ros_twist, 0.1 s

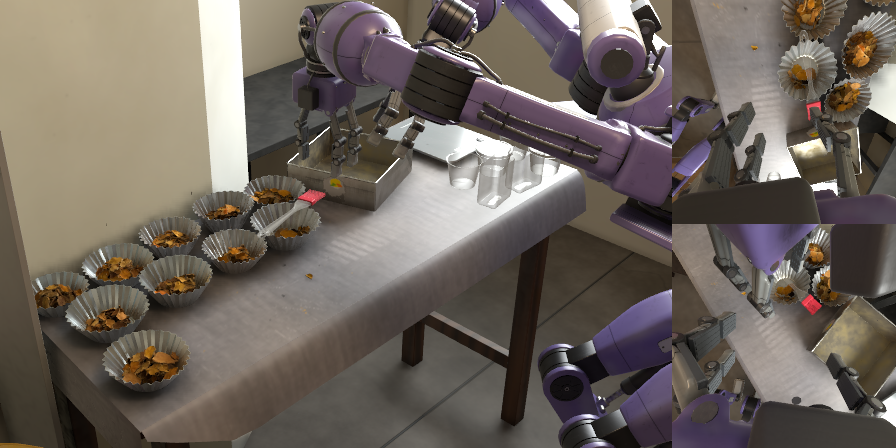R 534 -189 209, 48 7 -87, 4 -100 -6, 128. L 640 -154 187, 1 0 -100, 83 -56 1, 77. Camera 641 1348 930, -1 -86 -51, -100 1 0

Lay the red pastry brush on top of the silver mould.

right_twist: {linear: {x: 0.000, y: 0.000, z: 0.000}, angular: {x: 0.00, y: 0.00, z: 0.00}}
right_gripper: {position: 0.128}
left_twist: {linear: {x: -0.051, y: 0.005, z: 0.044}, angular: {x: 0.05, y: 0.01, z: 0.00}}
left_gripper: {position: 0.117}
